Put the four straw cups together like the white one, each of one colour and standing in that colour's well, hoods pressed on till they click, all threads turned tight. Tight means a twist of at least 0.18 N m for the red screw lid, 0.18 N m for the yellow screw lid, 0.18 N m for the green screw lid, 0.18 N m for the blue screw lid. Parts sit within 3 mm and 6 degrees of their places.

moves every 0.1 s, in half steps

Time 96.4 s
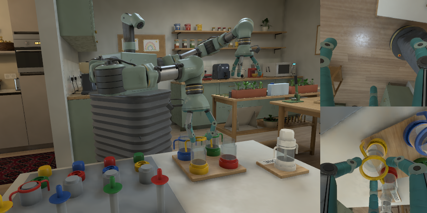C510 R531558427505599483563510577053t500466646i530518646m470517646e462505412 L611509536500600500440500420142t500582647i571459647m429459647e580467598

hold
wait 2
R498500501
R498504501500498500500
R498508501
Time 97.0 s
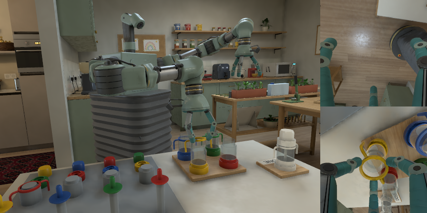C510 R531559427505599483563510577053t500466646i530518646m470517646e462505412 L611509536500600500440500420142t500582647i571459647m429459647e580467598

R497510499500496500500
R497508499500496500500
R497508499498496501500
R498504497
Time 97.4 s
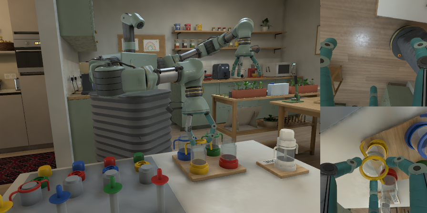C510 R530561427505599484561510579053t500466646i530518646m470517646e462506412 L611509536500600500440500420142t500582647i571459647m429459647e580467598

R498502497
R499500494
R499500494502500499500
R500500496510500501500i486494496
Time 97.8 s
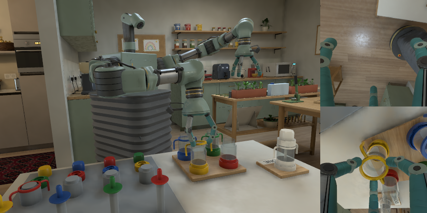C510 R531562426505598483561511579053t500466646i530518646m470517646e461506412 L611509536500600500440500420142t500582647i571459647m429459647e580467598

R500502496519500505500
R500504496525500506500
R499506498522500506500
R498508501515500503500
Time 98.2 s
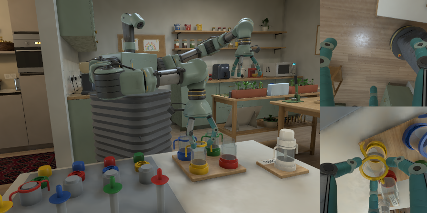C510 R531563425501600495561503579053t500466646i530518646m470517646e461508412 L611509536500600500440500420142t500582647i571459647m429459647e580467598

R498510501
R497512499503500501500
R497510499
R497510502501500502500
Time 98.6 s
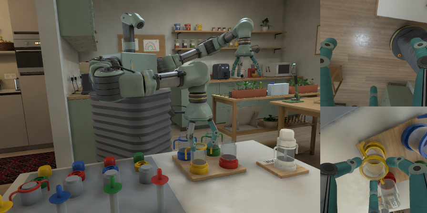C510 R531565425501600499561500580053t500466646i530518646m470517646e461510412 L611509536500600500440500420142t500582647i571459647m429459647e580467598

R497510502
R497512502
R498512501
hold
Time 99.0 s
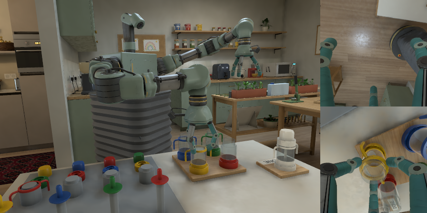C510 R531567426500600499561500580053t500466646i530518646m470517646e461511413 L611509536500600500440500420142t500582647i571459647m429459647e580467598

R498496501
hold
hold
hold
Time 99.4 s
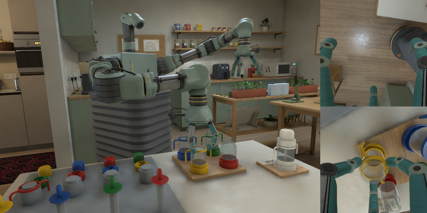C510 R531567426500600500561500580052t500466646i530518646m470517646e461511413 L611509536500600500440500420142t500582647i571459647m429459647e580467598

hold
hold
R497498499t500508498i489494497m512495497
Rt500503499i496498499m505498499
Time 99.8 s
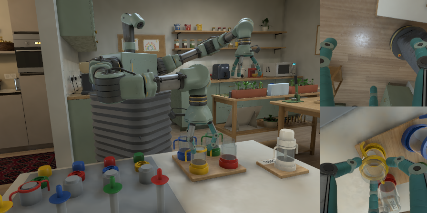C510 R531567426500600499561500580053t500466646i530518646m470517646e461511413 L611509536500600500440500420142t500582647i571459647m429459647e580467598

Rt500499500i501500500m499500500
Rt500498500i501501500m499501500
Rt500497500i502501500m498501500
Rt500497500i502501500m498501500
Ri502501500
Rt500498500m498501500
hold
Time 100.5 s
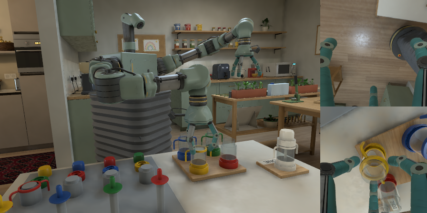C510 R531567426500600499561500580062t500461646i534520646m466520647e461511413 L611509536500600500440500420142t500582647i571459647m429459647e580467598

Ri501500500
R498494501
R498480501t500499500
R497462502
R488448500
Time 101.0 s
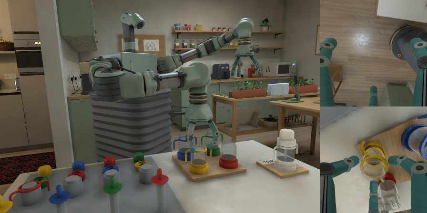C510 R531565426500600499561500580063t500461646i534520646m466520647e461509412 L611509536500600500440500420142t500582647i571459647m429459647e580467598

R476446495500498500500
R446454487500496500500
R415466478500492500500
R388478471502488499500
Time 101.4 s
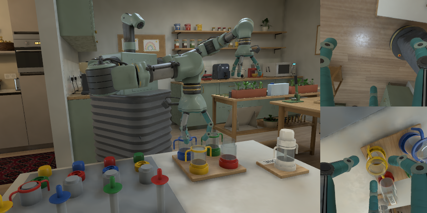C510 R523556424500600499559501581063t500460646i534520646m466520647e454504409 L611509536500600500440500420142t500582647i571459647m429459647e580467598

R371488466503486501500
R366494465501484502500
R364498466501486502500
R367502467500484500500
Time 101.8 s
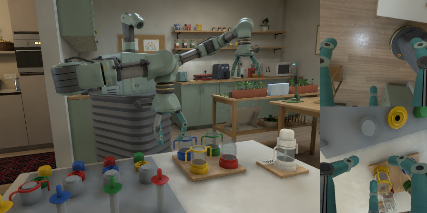C510 R501555418500600500551500586063t500460646i534520646m466520647e431502406 L610509536500600500440500420142t500582647i571459647m429459647e580467598

R367504467500486500500
R366506465500484500500
R366506465501486502500
R366508465501484502500
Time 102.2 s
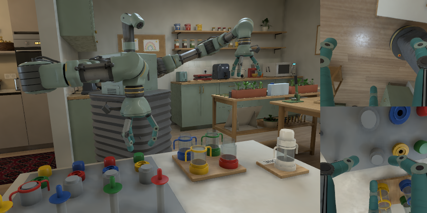C510 R477557411501600500543500590063t500460646i534520646m466520647e406501409 L611509536500600500440500420142t500582647i571459647m429459647e580467598

R367510467500486500500
R367512467500486500500
R365512468500486500500
R367512467498484501500
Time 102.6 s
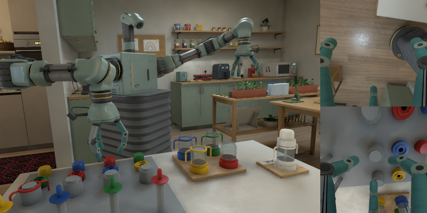C510 R453559405501600500535499594063t500460646i534520646m466520647e384497419 L610509536500600500440500420142t500582647i571459647m429459647e580467598

R367514467498484501500
R370516467498484501500
R369518466501486502500e424478565
R370518467500486500500e435482563
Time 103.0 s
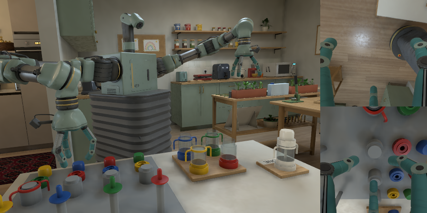C510 R430562399500600500526500597063t500460646i534520646m466520647e368493431 L610509536500600500440500420142t500582647i571459647m429459647e580467598

R372520468500486500500e446488557
R384520473498486501500
R400518475498488501500
R424516482
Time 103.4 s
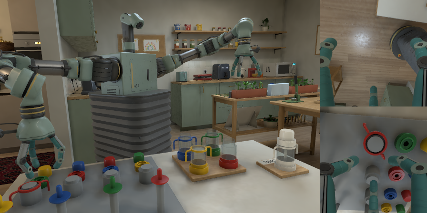C510 R409566393500600500518500598063t500460646i534520646m466520647e359490440 L610509536500600500440500420142t500582647i571459647m429459647e580467598

R446512487
R469506495
hold
hold
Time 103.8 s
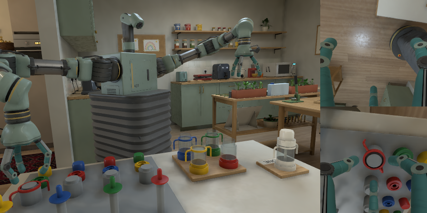C510 R402568391500600500516500599063t500460646i534520646m466520647e357489443 L610509536500600500440500420142t500582647i571459647m429459647e580467598

hold
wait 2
R502496503
hold
R503496505
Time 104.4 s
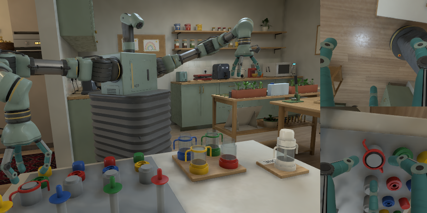C510 R402568391500600500516500599063t500460646i534520646m466520647e357489443 L610509536500600500440500420142t500582647i571459647m429459647e580467598

hold
hold
hold
R498514501
R497530502
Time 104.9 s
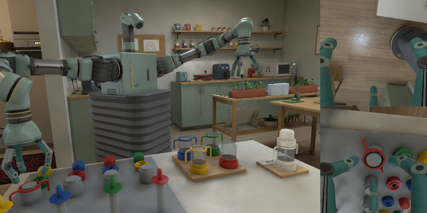C510 R402568392500600500516500599063t500460646i534520646m466520647e357489443 L610509536500600500440500420142t500582647i571459647m429459647e580467598

R499542503
R499540503
R501532502500500500500
R499524503
